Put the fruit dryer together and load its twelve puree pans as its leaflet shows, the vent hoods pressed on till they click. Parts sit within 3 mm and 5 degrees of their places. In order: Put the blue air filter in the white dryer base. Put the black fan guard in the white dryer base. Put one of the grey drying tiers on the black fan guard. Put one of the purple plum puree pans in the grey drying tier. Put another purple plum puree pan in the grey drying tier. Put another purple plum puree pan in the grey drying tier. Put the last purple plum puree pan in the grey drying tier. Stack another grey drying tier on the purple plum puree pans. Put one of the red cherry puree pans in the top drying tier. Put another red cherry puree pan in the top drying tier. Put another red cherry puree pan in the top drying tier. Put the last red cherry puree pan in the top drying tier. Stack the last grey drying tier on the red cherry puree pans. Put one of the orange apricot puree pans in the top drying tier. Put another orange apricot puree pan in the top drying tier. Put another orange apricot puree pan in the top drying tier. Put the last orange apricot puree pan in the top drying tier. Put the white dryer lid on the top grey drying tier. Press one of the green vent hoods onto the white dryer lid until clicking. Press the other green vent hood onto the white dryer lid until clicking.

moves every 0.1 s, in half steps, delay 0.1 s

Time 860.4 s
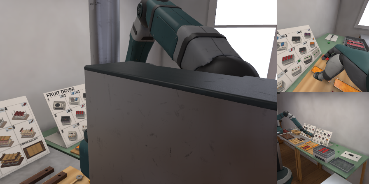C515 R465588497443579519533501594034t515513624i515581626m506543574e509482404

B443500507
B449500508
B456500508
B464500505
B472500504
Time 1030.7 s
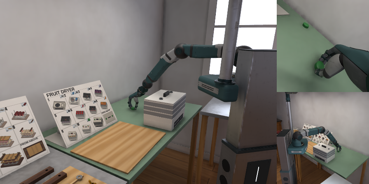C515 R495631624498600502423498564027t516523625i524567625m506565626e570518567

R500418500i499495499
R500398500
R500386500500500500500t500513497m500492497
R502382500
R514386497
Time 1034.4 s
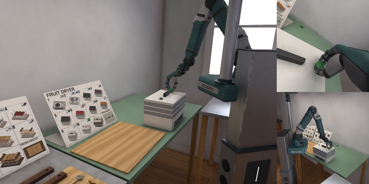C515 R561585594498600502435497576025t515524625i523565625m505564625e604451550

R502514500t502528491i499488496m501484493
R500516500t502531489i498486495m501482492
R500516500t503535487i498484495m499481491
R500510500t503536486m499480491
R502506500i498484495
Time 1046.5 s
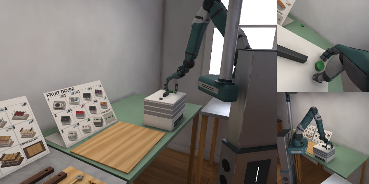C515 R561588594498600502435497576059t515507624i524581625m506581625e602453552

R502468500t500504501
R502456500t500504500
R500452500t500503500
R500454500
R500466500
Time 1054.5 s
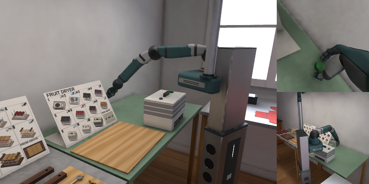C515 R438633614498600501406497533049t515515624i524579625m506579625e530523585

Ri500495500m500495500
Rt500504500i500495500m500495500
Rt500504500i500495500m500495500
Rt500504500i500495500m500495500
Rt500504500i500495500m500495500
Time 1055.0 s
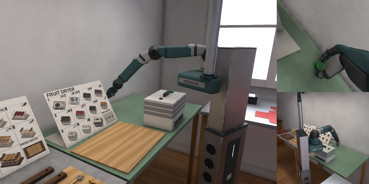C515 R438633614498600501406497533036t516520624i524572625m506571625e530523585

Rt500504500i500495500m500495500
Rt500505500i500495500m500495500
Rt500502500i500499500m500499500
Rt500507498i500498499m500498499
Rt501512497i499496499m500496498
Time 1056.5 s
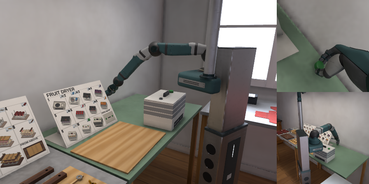C515 R439626614497600502406497533027t516524624i524567625m506566625e530517585

R569420492500504500500
R585424490
R594428487498504498500
R598432485498504498500
R596432483498504498500
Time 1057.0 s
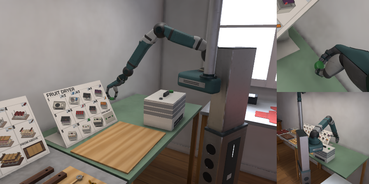C515 R458607612497600502407496536027t516524624i524567625m506566625e537488584

R596432483
R596432483500504498500
R596434483
R594434481498504498500
R590436480498504496500
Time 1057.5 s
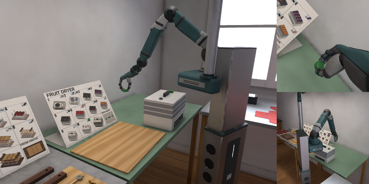C515 R480591608496600502408496539027t516524624i524567625m506566625e552464581

R584440482498504496500
R570450483
R556460485500502498500
R539472490
R527480494
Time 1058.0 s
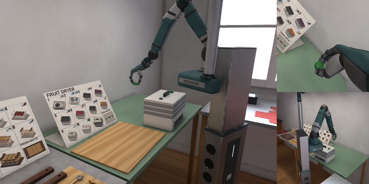C515 R500576603497600502409497542027t516524624i524567625m506566625e569449575

R514490497
hold
hold
hold
hold
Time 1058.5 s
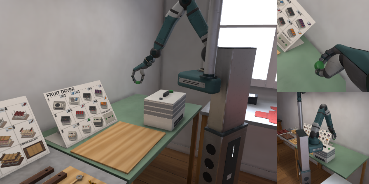C515 R503575602498600502409498542027t516524624i524567625m506566625e572447574

hold
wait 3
B497500500
B488500500
B475500500
B461500501
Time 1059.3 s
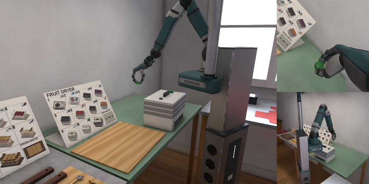C515 R504575601498600501409498542027t516524624i524567625m506566625e573447572

B450500501
R502498498 B441500501
B435500500
B433500500
B433500500
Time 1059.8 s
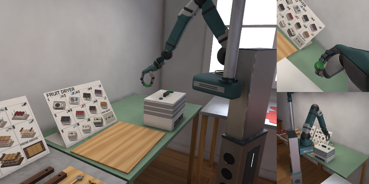C515 R520575577498600502409498542027t516524624i524567625m506566625e588447551

B437500501
B445500501
B455500500
B466500500
B479500500
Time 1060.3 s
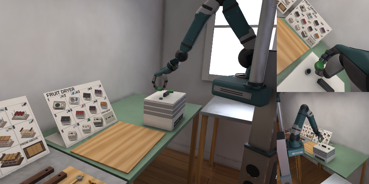C515 R537575554498600502409497542027t516524624i524567625m506566625e605447527

hold
hold
R498502504498502500500
hold
hold
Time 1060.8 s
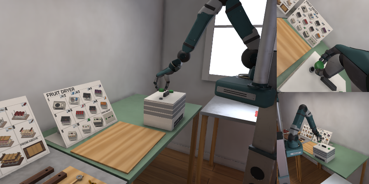C515 R538575551498600501409498542027t516524624i524567625m506566625e608447523

hold
hold
hold
hold
R500510500
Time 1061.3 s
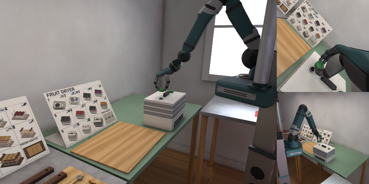C515 R539575551498600501409498542027t516524624i524567625m506566625e608447523

R500520502
R498526504
R500522502
R500514500
hold
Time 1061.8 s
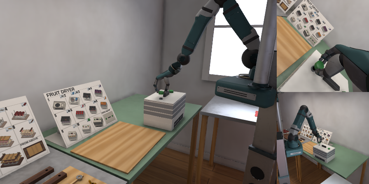C515 R538579552498600501409498542027t516524624i524567625m506566625e605449524

hold
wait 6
R500506502498500498500t502521494i499490497m499489495
R500516502t503532489i498484495m499484493
R500524502498502498500t504535486i498482494m499483492
R500528502t504535486
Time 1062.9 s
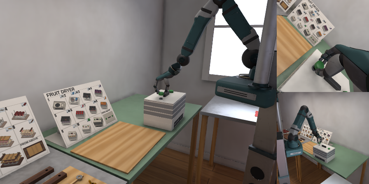C515 R539581552499600501410499543026t516525624i524566625m506565625e603451525

R500524500i497482494
R500520500
R500516500
R500512500
R500508500
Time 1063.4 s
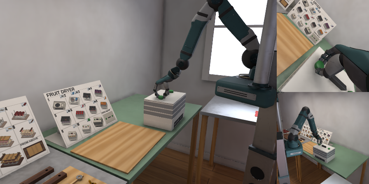C515 R538587552500600500410500543025t516526624i524567625m505565624e599454527

hold
R500506500
R500510500
R500512502
R500514502
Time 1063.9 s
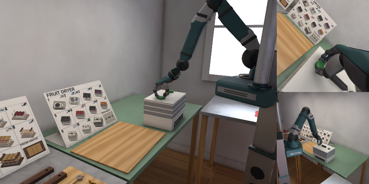C515 R538588552499600500410499543025t516526624i524566625m505565624e598455528

R500516502
R500518502
hold
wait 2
R500512502
R502506502
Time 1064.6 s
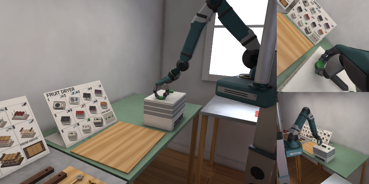C515 R538588552499600500410499543025t516525624i524566625m505564624e598455528

R502502502
R500498502
R500494502
R500492502
hold
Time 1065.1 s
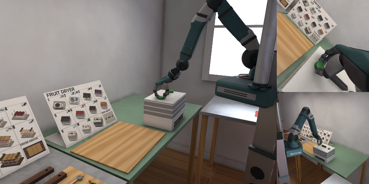C515 R538587552499600500410500543025t516525624i524566625m505564624e598455528

R502496500
hold
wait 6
R500502500
R500506500
R500506502
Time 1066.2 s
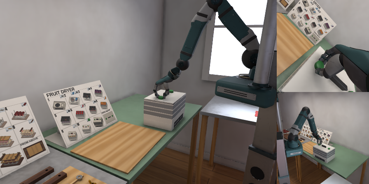C515 R538587552499600500410499543025t516525624i524566625m505565624e599454527

R502502502
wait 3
Rt502527491i498487496m500488495
Rt500510498i499495499m500496499
Rt500499500i500501500m500501500
Rt500497500i500503500m500503500
Rt500496500i500505500m500505500
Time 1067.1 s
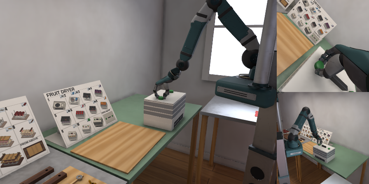C515 R538588552499600500410499543028t516523624i524567625m505566625e598455528

R500502500t500486499i500515500m500516500
Rt499488500m501513501
Rt499493500i499508500
Rt499499500
Rt500501500
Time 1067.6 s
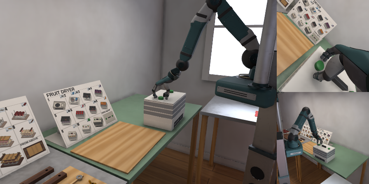C515 R538588552499600500410500543054t515512624i524581625m506581625e598455528

R500498500t500501500i500499500
R500490500
R502480500t500501500
R502464500
R500448500
R500428500
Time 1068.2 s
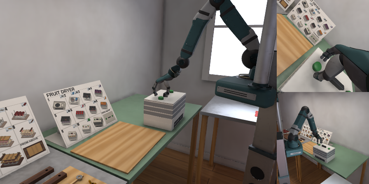C515 R539583552499600500410499543053t515513624i524581625m506581625e601452526

R500416500
R500414500
R500422500
R500434500
R500448500
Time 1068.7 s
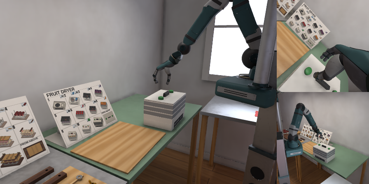C515 R539565552499600500410499543053t515513624i524581625m506581625e616443519

R500462500
R500476500
R500488500
hold
hold
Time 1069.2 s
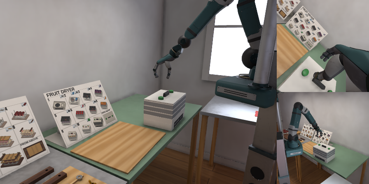C515 R539556552499600500410499543053t515513624i524581625m506581625e622440516

hold
hold
hold
hold
hold
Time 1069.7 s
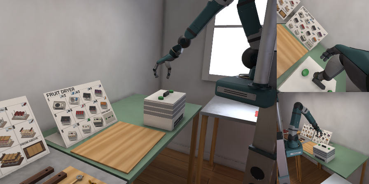C515 R539556552499600500410500543053t515513624i524581625m506581625e622440516

hold
hold
hold
hold
hold
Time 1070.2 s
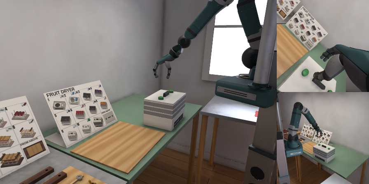C515 R539556552499600500410500543053t515513624i524581625m506581625e622440516

done
